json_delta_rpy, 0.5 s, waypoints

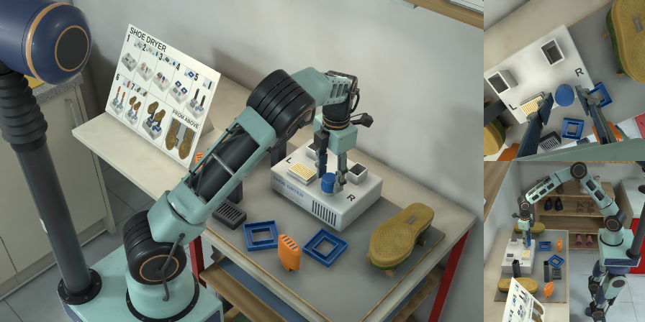R 565 -6 139, 0 1 -100, -22 -98 -1, 56. Base. Camera -342 -641 1187, 51 54 -67, 71 -71 -3

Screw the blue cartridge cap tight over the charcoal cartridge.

{"arm": {"position": {"x": 0.0, "y": -0.3, "z": -0.7}, "rotation": {"roll": -0.1, "pitch": 0.0, "yaw": 16.9}, "grip": 0.22}, "base": {"forward": -0.2, "left": -0.1, "turn_left": 0.0}}
